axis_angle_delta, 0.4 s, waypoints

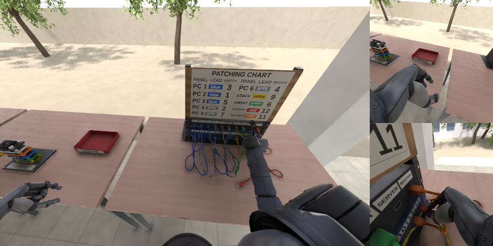R 419 -609 879, 58 -30 -76, -47 -88 0, 0, tips 14 41 124, 16 56 127, 6 44 69, -10 40 61, -21 40 55. L 440 334 995, 10 -63 -77, -99 -14 0, 18, tips 15 -24 124, 15 -70 125, 6 -43 74, -10 -40 66, -22 -39 60. Base. Head -22 42. Camera 124 -30 1472, 69 -28 -67, -37 -93 0

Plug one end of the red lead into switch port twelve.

right position: 2.0 -0.2 0.2; rotation: -0.33 -0.67 0.66 0.7; gripper: 0.0; thumb: 0.4 2.5 -1.1; index: 0.5 -3.0 -1.4; middle: 0.0 0.0 -0.5; ring: 0.0 0.1 -0.5; little: 0.0 0.1 -0.3
left position: 0.2 0.0 -0.1; rotation: 0.20 0.98 -0.02 0.2; gripper: 1.8; thumb: 0.0 0.0 0.0; index: 0.0 0.1 0.0; middle: 0.0 0.0 0.0; ring: 0.0 0.0 0.0; little: 0.0 0.0 -0.1
base: 0.0 0.0 -0.1
head: 0.1 0.0
